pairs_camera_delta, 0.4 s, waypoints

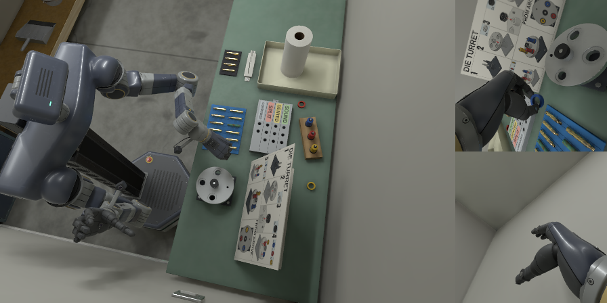R -279 185 712, 73 21 -66, -57 -36 -74, 96, tips 15 -12 123, 21 106 124, 4 106 125, -13 107 122, -28 104 102. L -16 2 1218, 31 8 95, -69 -66 28, 11, tips 15 -29 124, 15 -66 126, 6 -43 72, -10 -40 64, -21 -40 57. Base. Camera 1271, -6 -33 -94

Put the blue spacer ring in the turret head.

R: position x=+0 y=+0 z=+0 thumb thumb_x=+0 thumb_y=+0 thumb_z=+0 ring ring_x=+0 ring_y=+0 ring_z=+0 | L: position x=-31 y=+87 z=-48 rotation rx=-0.2 ry=+0.1 rz=+0.1 grip=-1 thumb thumb_x=+0 thumb_y=-1 thumb_z=+0 index index_x=+0 index_y=+2 index_z=-1 middle middle_x=+0 middle_y=+0 middle_z=+1 ring ring_x=+0 ring_y=+0 ring_z=+1 little little_x=+0 little_y=+0 little_z=+1
